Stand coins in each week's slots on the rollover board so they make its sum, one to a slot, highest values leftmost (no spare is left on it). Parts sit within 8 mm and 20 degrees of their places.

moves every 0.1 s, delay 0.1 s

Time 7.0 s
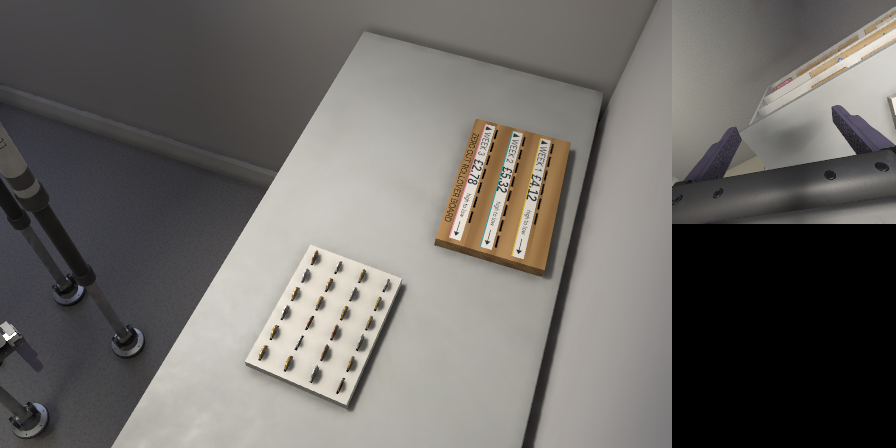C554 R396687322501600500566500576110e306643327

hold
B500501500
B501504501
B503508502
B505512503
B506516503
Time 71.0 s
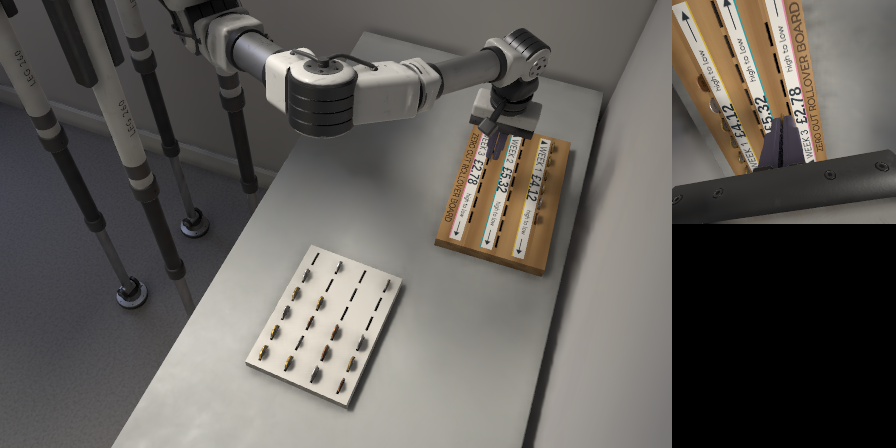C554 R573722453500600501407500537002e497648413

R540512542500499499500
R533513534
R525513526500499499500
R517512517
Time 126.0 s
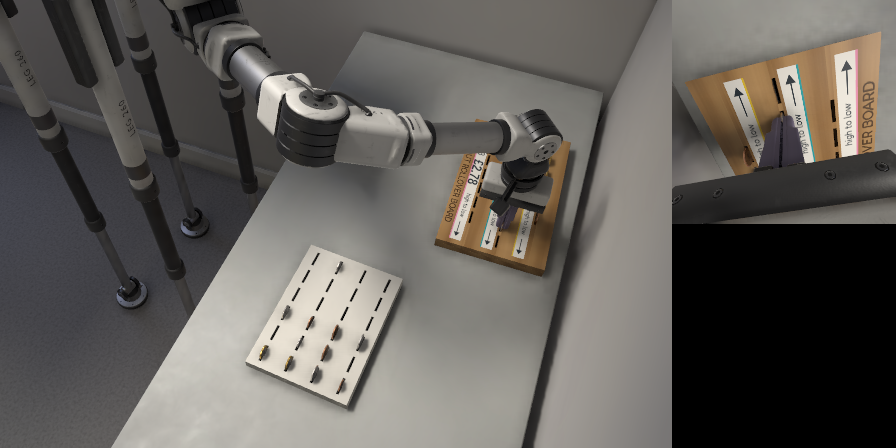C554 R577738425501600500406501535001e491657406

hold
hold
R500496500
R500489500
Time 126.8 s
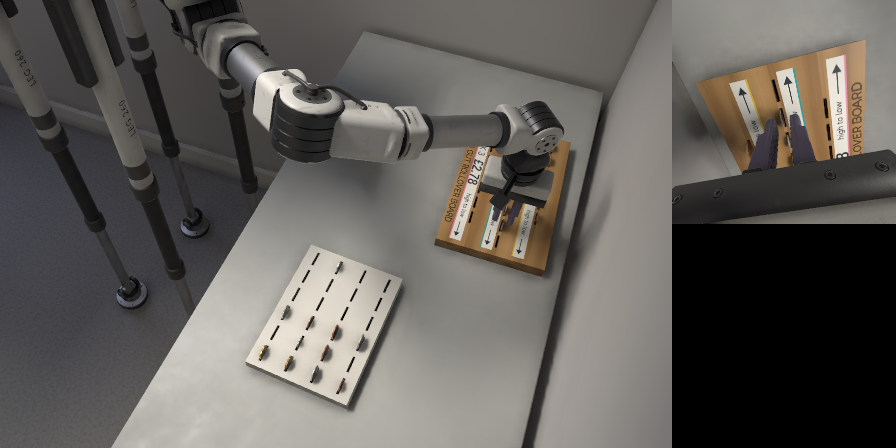C554 R575732424501600500406501535016e488653405

R454482467
R447489462500501500500
R443494460500501501500
R442497459500501501500
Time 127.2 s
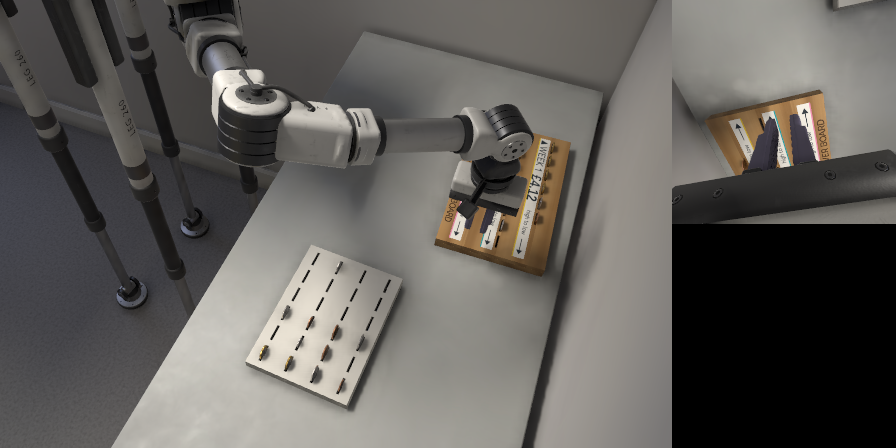C554 R558724412501600501407501536016e469648398

R442500459
R442503459500501500500
R443506460500502500500
R443509460
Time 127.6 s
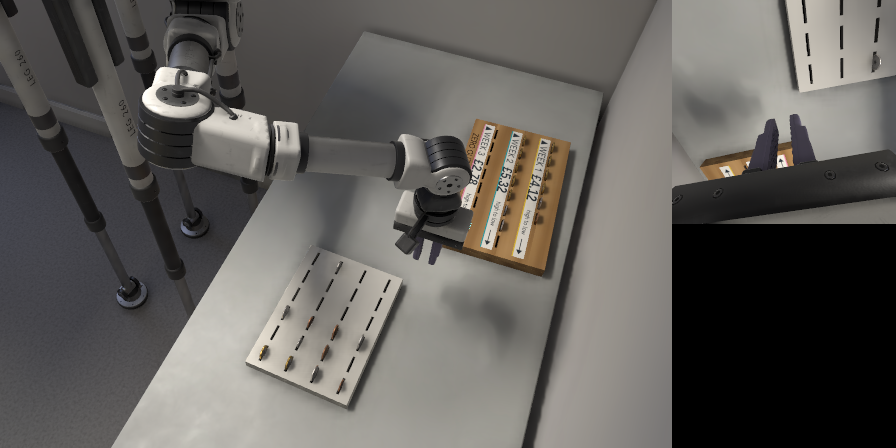C554 R534724395501600501407501538016e445645396

R445511461500501501500
R449512465500501501500
R457513470
R465514476500502500500e474511504
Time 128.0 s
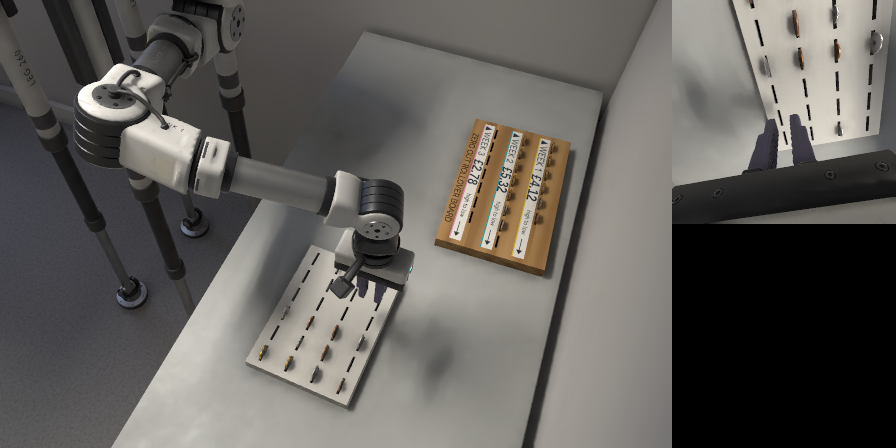C554 R511728379501600501408501540016e425646397

R475514482
R484512488
R491508494
R497504498
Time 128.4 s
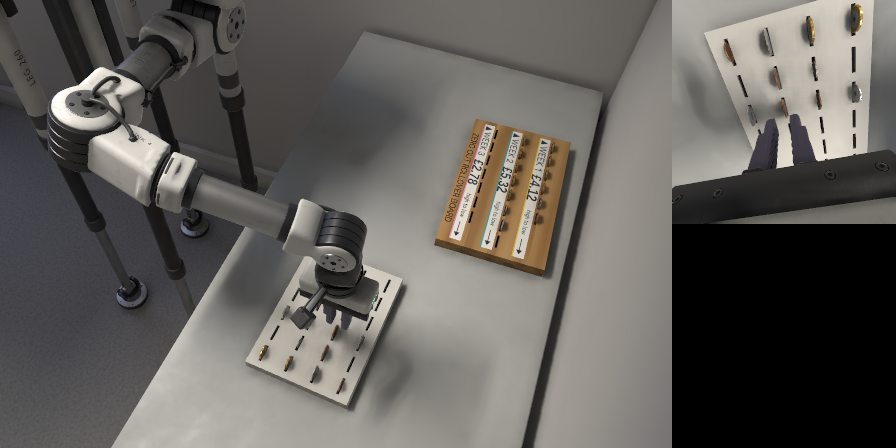C554 R500733371501600501409501541016e417650399

hold
hold
R500500500
R500503500
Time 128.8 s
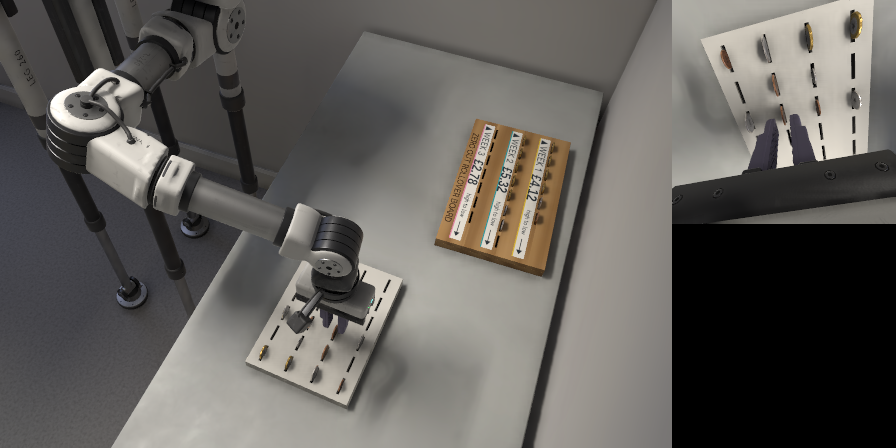C554 R499734371501600501409501541016e417651399

R500509500
R501512500
R501512500
R500508500
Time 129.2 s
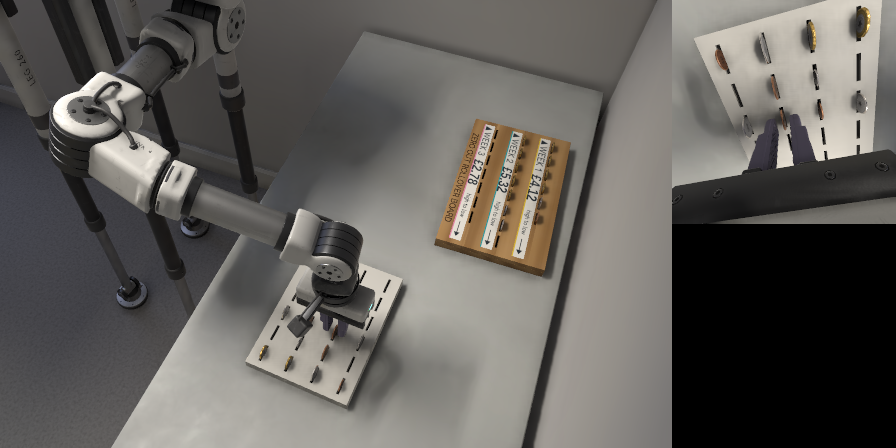C554 R500738371501600501409501541016e417652398

hold
hold
hold
R500500500500500500484
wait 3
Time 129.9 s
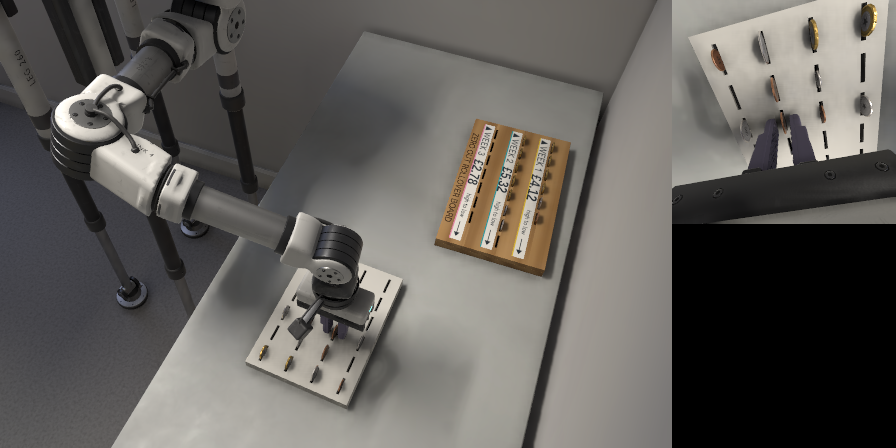C554 R499739371501600501409501541016e417653398

hold
hold
R500496500
R500490500
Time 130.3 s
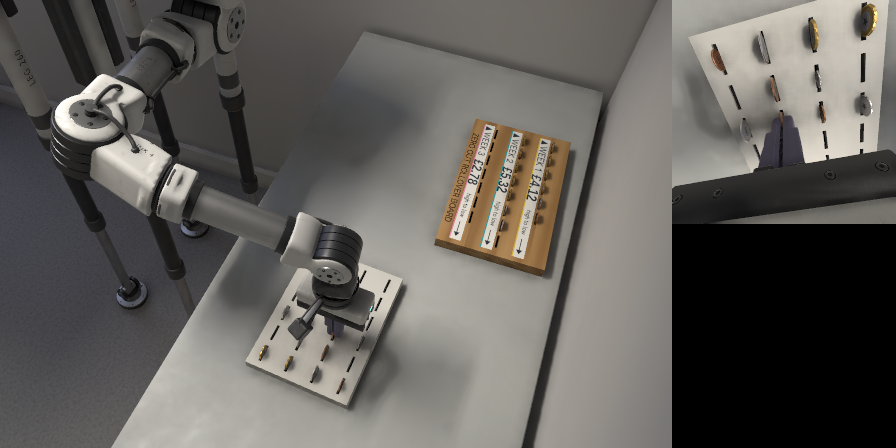C554 R499739371501600501409501541001e417653398

R504482502
R512475507
R525473515
R537476523500499500500
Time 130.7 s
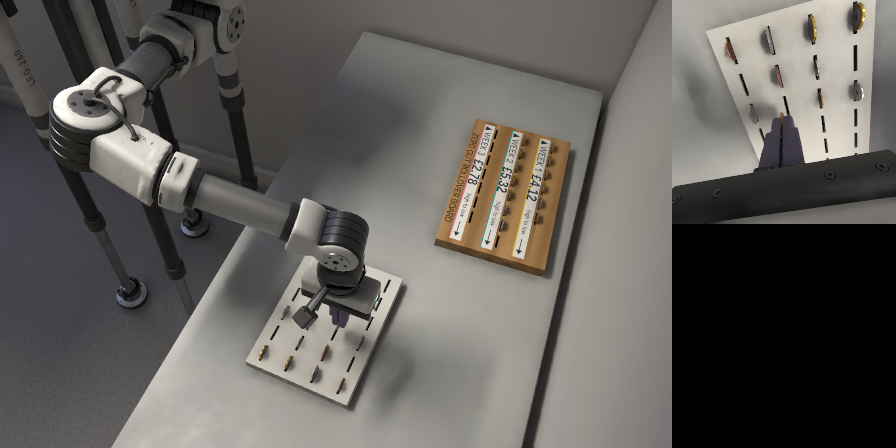C554 R501733372501600500409501541001e418650399

R547481528
R550487531500498500500
R551491532
R551494532500499500500
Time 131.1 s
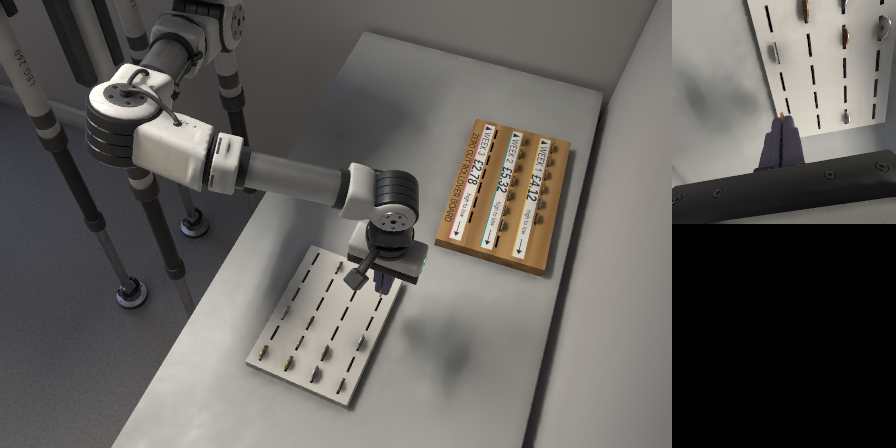C554 R521724384501600500408501539001e431645397

R552497532500499500500
R552500532
R552502532500499500500
R552504532500499500500
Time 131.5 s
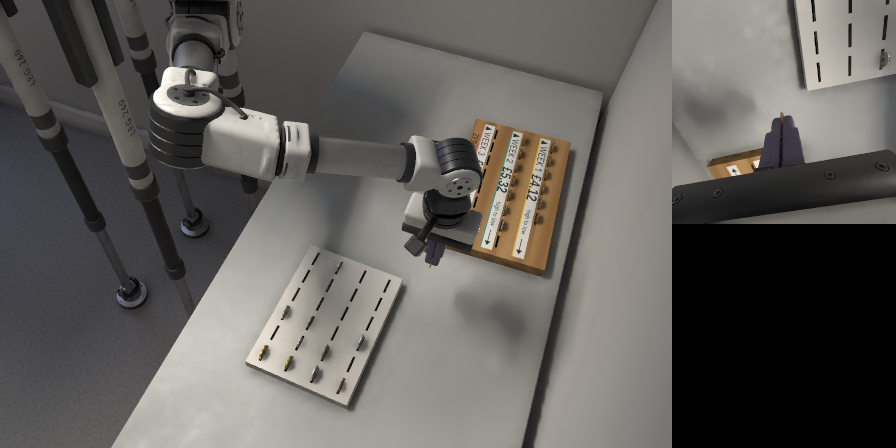C554 R543723397500600500408500538001e451645396

R551506532500498499500
R550509531
R544511528
R536512523500499500500
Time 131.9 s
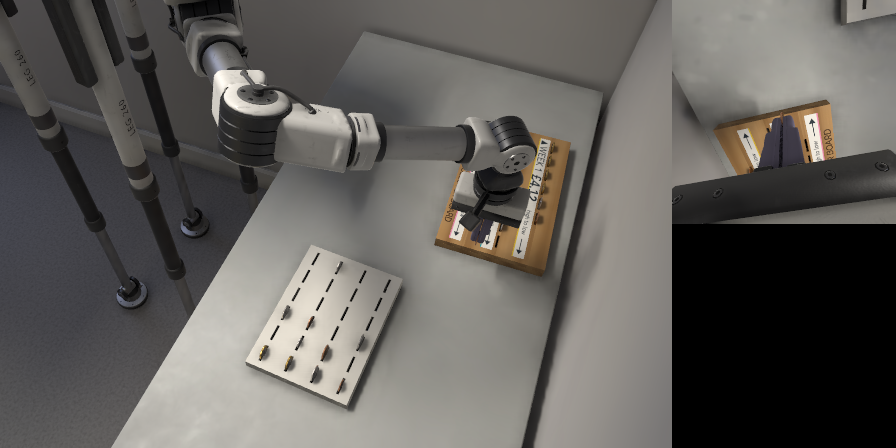C554 R561725409501600501407501536001e472648399

R526512516
R517511510
R509508505
R503504502
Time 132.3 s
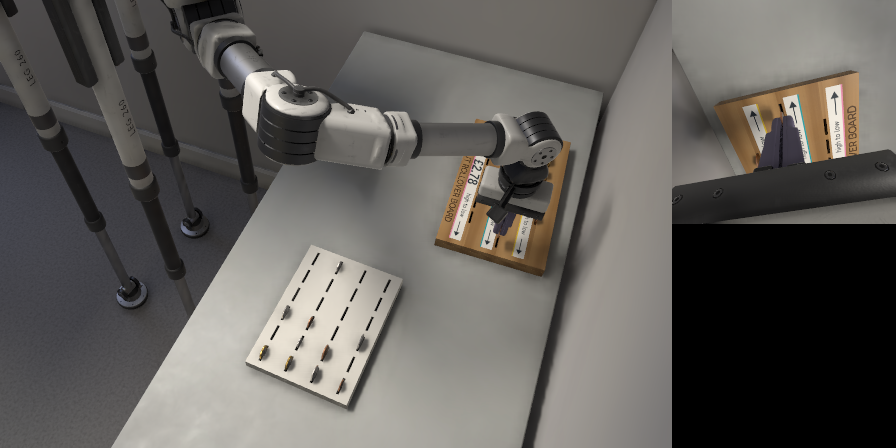C554 R573731416501600501407500536001e485653404

hold
R500500500
hold
R500503500e500505499
R500509499
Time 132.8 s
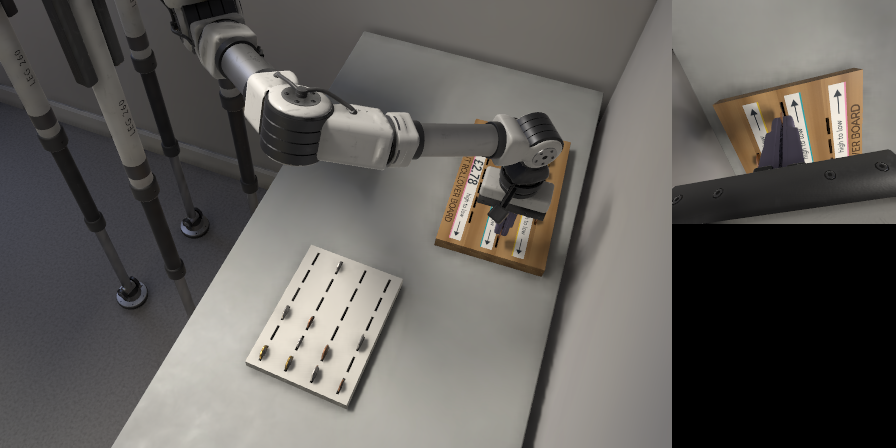C554 R574731417501600501407501536001e486653404

R500513499
R500513499500499500500
R500511500
R500509500
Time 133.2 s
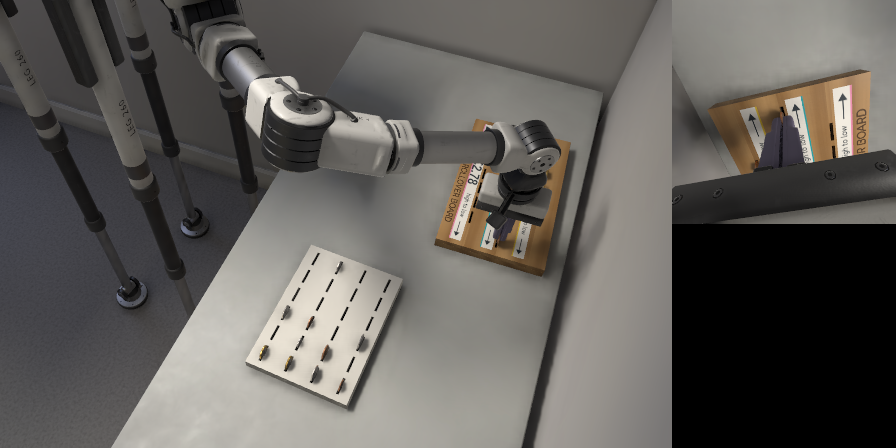C554 R574736416501600501406501535001e486656404

R500506500
R500503500
hold
hold
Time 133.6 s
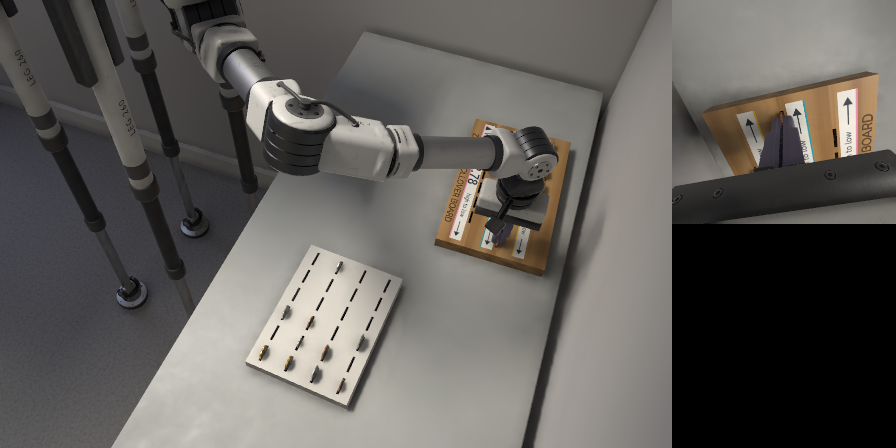C554 R574738416501600501406501535001e486658404

R500500500500500500515
hold
hold
hold
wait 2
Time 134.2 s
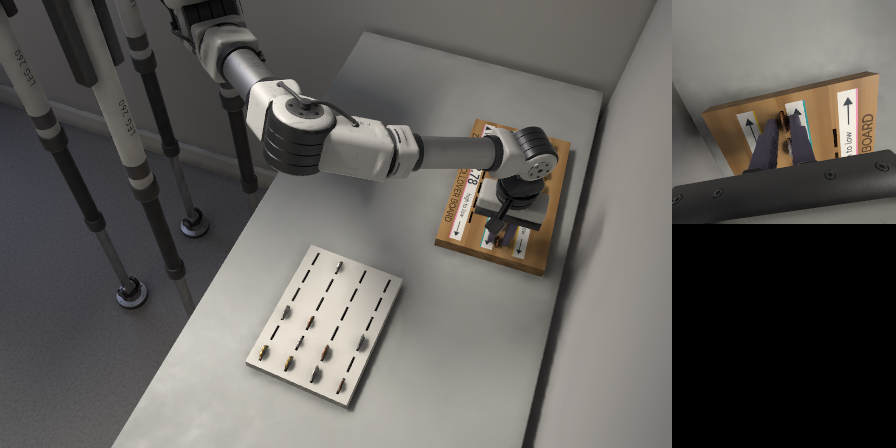C554 R574738416501600501406501535016e486658404

R500499500
R500493500
R499486499
R493478495
R484473490500501500500
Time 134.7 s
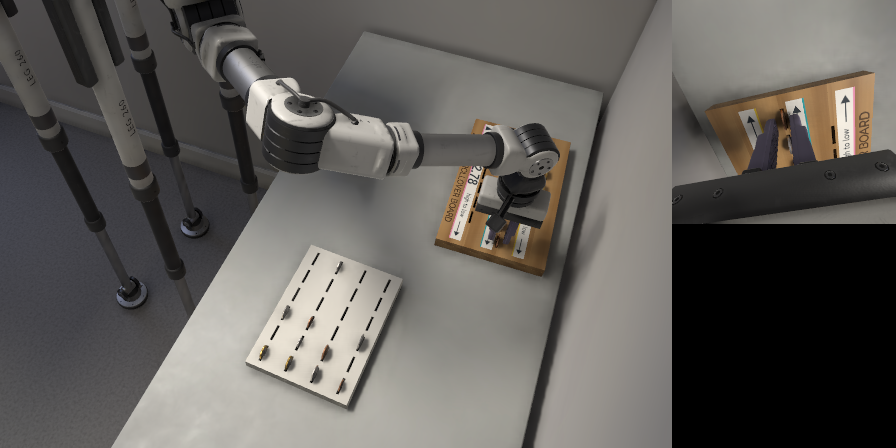C554 R574736416501600501406501535016e486656404

R470474481
R459478474
R452484469500501500500
R450490468
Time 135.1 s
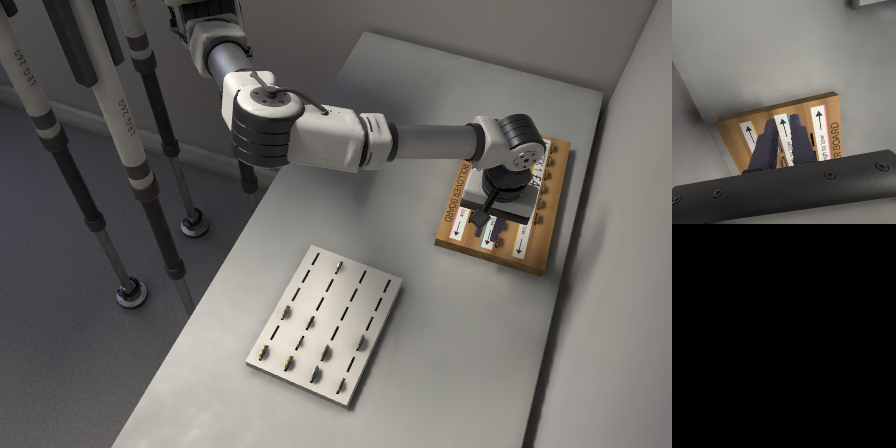C554 R563726409501600501407501536016e474649400

R450494468
R450496468501501501500
R450498468
R449501467500501500500
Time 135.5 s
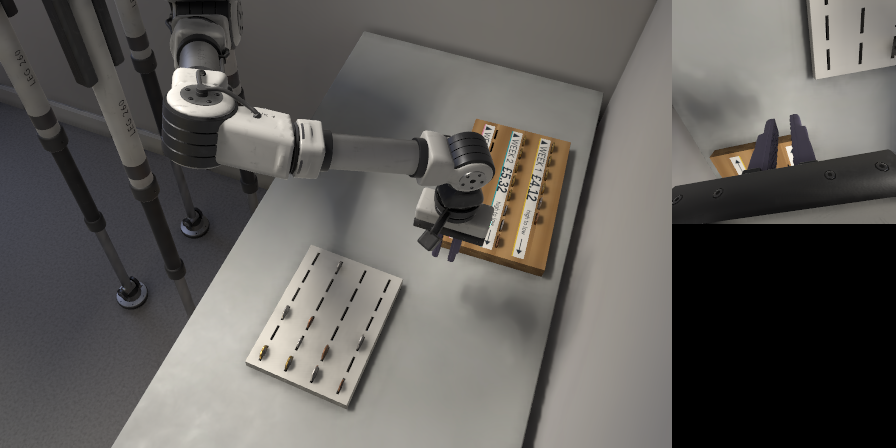C554 R545723398501600500407501536016e453645396

R449503468500501500500e451501501
R449503468e455503503
R450505468500501501500e457503505
R450506468
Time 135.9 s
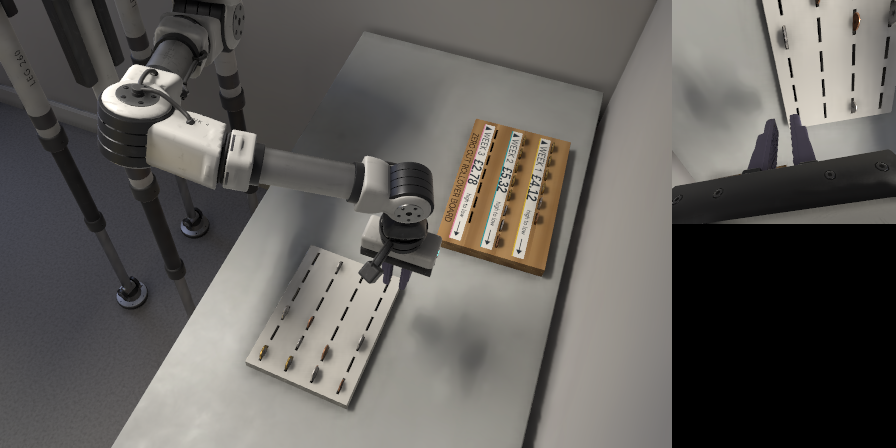C554 R521723383501600501408501538016e433645396

R450508468500501500500
R450509468500502500500
R451511468
R453513470
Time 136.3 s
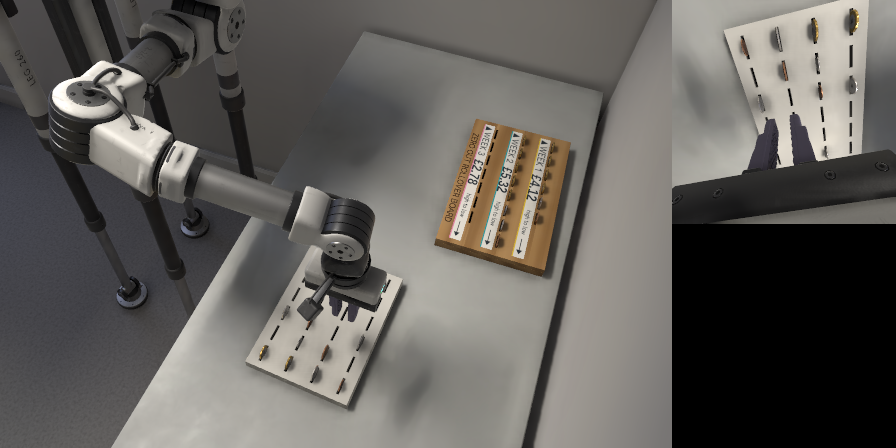C554 R503726372501600501408501539016e417647400

R460514475500501501500
R468514480
R479512486
R488511492
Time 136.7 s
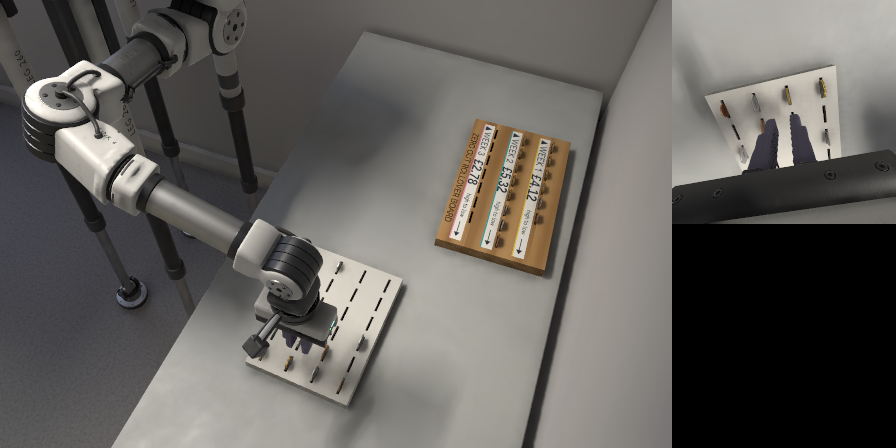C554 R485731360501600501409500541016e408650402

R495507497
hold
hold
R500499500
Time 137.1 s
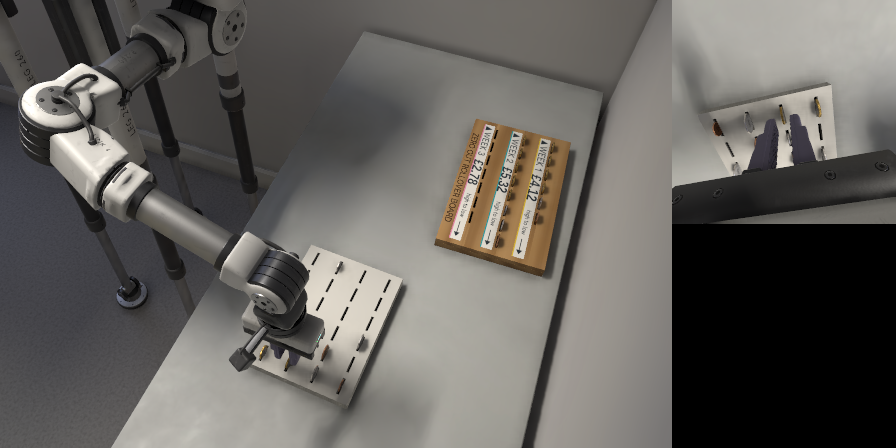C554 R481735357500600501409500541016e406652403

hold
hold
R501506500
R501511499
R501513499
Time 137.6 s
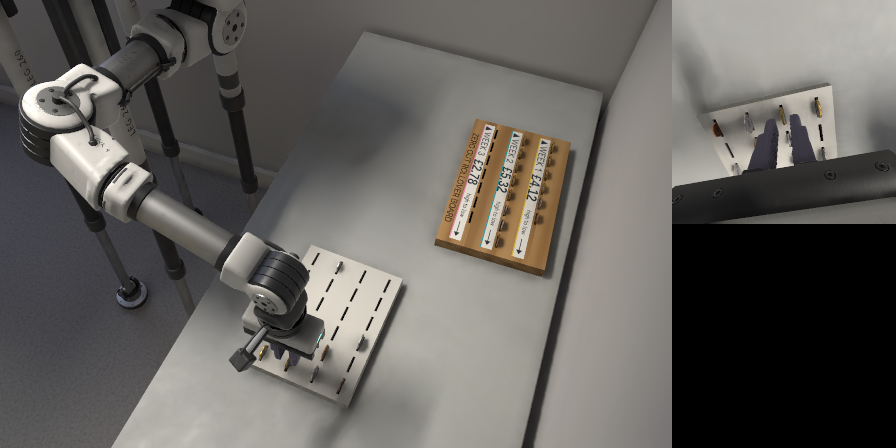C554 R481736357500600501409500541016e406652403

R500510500
R500506500
hold
hold
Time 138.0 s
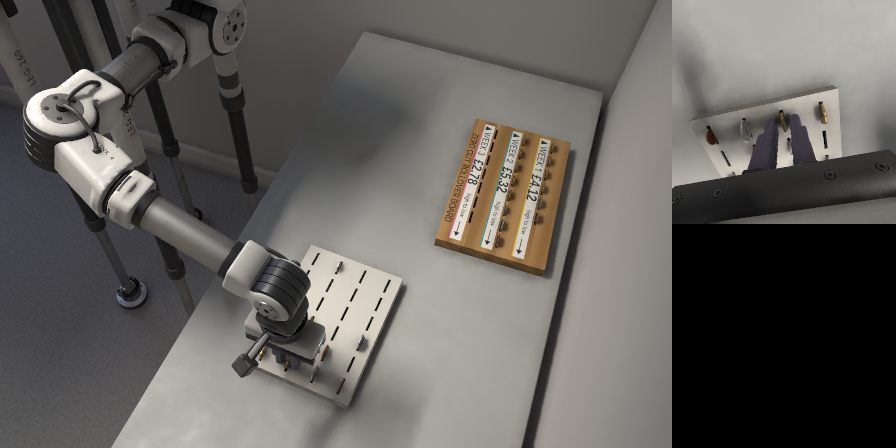C554 R481739357500600501409500541016e407654402

hold
R500500500500500500484
hold
hold
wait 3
